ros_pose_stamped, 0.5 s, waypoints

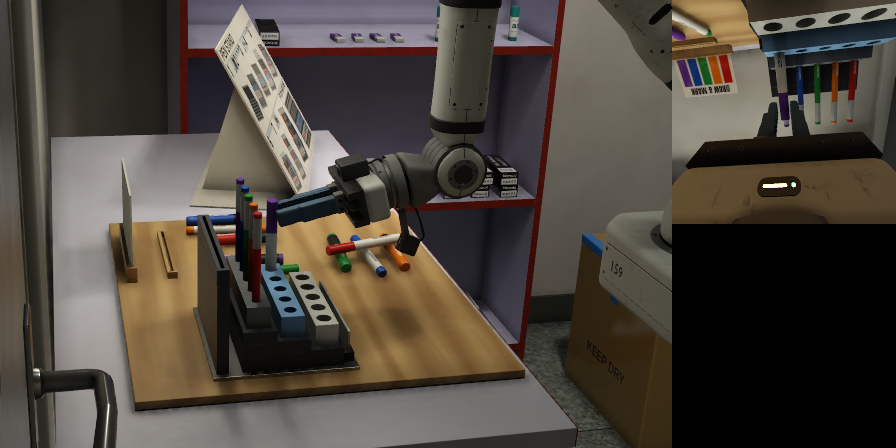R 578 -155 155, 97 -3 -25, 3 100 1, 18. Base. Camera 865 1089 630, -26 -90 -36, -97 26 4
pose: {position: {x: 0.5775, y: -0.1548, z: 0.1554}, orientation: {x: 0.015, y: 0.790, z: -0.005, w: 0.613}}
gripper: {position: 0.0175}
base: {forward: 0.0000, left: 0.0000, turn_left: 0.000}

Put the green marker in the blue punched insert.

pose: {position: {x: 0.5579, y: -0.1662, z: 0.1574}, orientation: {x: 0.159, y: 0.819, z: 0.017, w: 0.551}}
gripper: {position: 0.0265}
base: {forward: 0.0004, left: -0.0001, turn_left: 0.001}
